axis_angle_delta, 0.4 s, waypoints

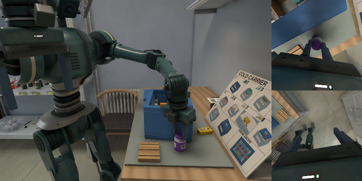R 354 -325 350, 0 0 -100, 0 -100 0, 110. L 537 53 81, 5 13 -99, 93 -36 0, 32. Base. Camera 676 -506 445, -48 82 -31, 87 49 -5

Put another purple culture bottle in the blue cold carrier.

left position: 0.0 0.0 4.7; gripper: 0.0
base: 0.0 0.0 0.0
